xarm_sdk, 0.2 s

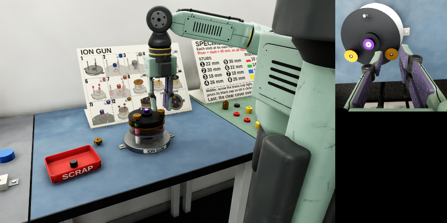R 648 82 136, 0 0 -100, 5 -100 0, 30. Base. Camera -15 299 418, 86 -31 -40, -34 -94 1
arm.set_servo_cartesian([648.1, 82.0, 136.2, 179.8, 0.1, 2.7])
arm.set_gripper_position(215)
base.move(0.0, 0.0, 0.0)

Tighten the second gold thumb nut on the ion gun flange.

arm.set_servo_cartesian([648.1, 82.0, 131.2, 179.8, 0.1, 29.2])
arm.set_gripper_position(212)
base.move(-0.1, -0.1, 0.0)
